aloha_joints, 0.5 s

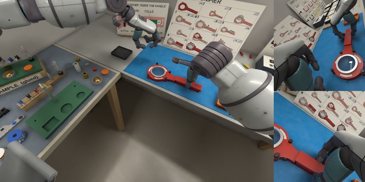R joints 82 30 -62 118 28 -99 68, 687 -9 31, 0 -1 -100, 100 -3 0, 29, tips 21 32 153, 30 82 155, 5 82 155. L joints 115 64 -90 104 105 -46 -27, 738 247 111, 8 -9 -99, -52 85 -12, 8, tips 24 -38 133, 26 -78 135, 8 -54 93. Torso joints 420. Base. Camera 207 34 500, 53 27 -80, 46 -89 0
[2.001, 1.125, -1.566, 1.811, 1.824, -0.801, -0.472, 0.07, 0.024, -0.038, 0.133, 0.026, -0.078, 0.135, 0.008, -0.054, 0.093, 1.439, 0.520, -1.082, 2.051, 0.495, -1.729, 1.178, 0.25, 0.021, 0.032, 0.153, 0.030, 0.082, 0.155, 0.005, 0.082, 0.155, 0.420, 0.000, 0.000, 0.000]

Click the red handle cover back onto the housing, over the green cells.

[2.000, 1.125, -1.566, 1.809, 1.825, -0.802, -0.473, 0.06, 0.024, -0.038, 0.133, 0.026, -0.079, 0.135, 0.009, -0.054, 0.092, 1.433, 0.519, -1.086, 2.046, 0.490, -1.717, 1.173, 0.12, 0.022, 0.043, 0.151, 0.029, 0.074, 0.153, 0.006, 0.079, 0.153, 0.420, 0.000, 0.000, 0.000]
